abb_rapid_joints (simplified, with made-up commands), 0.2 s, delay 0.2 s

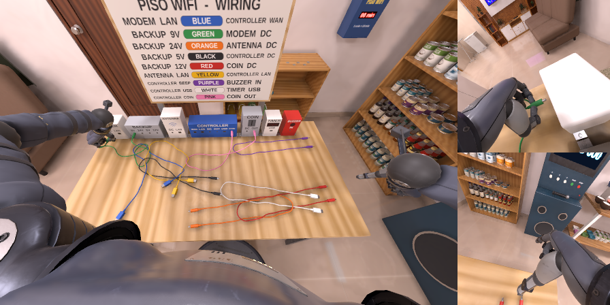R joints 95 78 -113 128 -138 92 -34, 451 -421 162, 34 3 -94, 10 -100 0, 72, tips 15 -12 123, 15 106 124, 6 43 74, -10 40 66, -21 39 60. L joints 83 70 -122 64 -119 61 -52, 462 707 35, 17 6 -98, 33 -94 0, 0, tips 18 -36 105, 19 -57 107, 6 -45 62, -10 -43 56, -22 -42 51. Torso joints 722. Base. Head 13 54. Camera 122 16 623, 57 13 -81, 22 -97 0
T_ROB_R: MoveAbsJ [94.9,78.1,-112.6,127.9,-138.5,92.3,-33.7], v10, fine, tool0;
T_ROB_R: g_MoveTo 71.8;
T_ROB_R: Set_thumb [15.1,-12.3,123.0];
T_ROB_R: Set_index [15.4,105.6,123.8];
T_ROB_R: Set_middle [6.0,43.4,74.2];
T_ROB_R: Set_ring [-9.8,40.1,66.3];
T_ROB_R: Set_little [-21.5,39.3,59.7];
T_ROB_L: MoveAbsJ [83.3,69.7,-121.6,64.4,-118.8,61.2,-52.4], v10, fine, tool0;
T_ROB_L: g_MoveTo 0.0;
T_ROB_L: Set_thumb [17.6,-36.1,105.3];
T_ROB_L: Set_index [18.6,-56.6,107.4];
T_ROB_L: Set_middle [6.5,-45.4,62.2];
T_ROB_L: Set_ring [-10.0,-43.1,55.8];
T_ROB_L: Set_little [-21.8,-41.9,51.0];
Set_torso [722.0];
Set_base [0.0,0.0,0.0];
Set_head [12.9,54.3];

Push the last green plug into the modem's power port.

T_ROB_R: g_MoveTo 71.6;
T_ROB_R: Set_thumb [14.9,-12.0,123.1];
T_ROB_R: Set_index [15.6,105.6,124.2];
T_ROB_R: Set_middle [6.0,43.4,74.1];
T_ROB_R: Set_ring [-9.8,40.2,66.1];
T_ROB_R: Set_little [-21.3,39.3,59.7];
T_ROB_L: MoveAbsJ [82.1,66.1,-120.8,58.8,-115.8,61.2,-55.2], v150, fine, tool0;
T_ROB_L: g_MoveTo 0.1;
T_ROB_L: Set_thumb [18.9,-45.5,100.2];
T_ROB_L: Set_index [20.5,-46.5,101.9];
T_ROB_L: Set_middle [6.5,-45.0,62.6];
T_ROB_L: Set_ring [-10.3,-42.5,56.0];
T_ROB_L: Set_little [-21.3,-41.2,51.3];
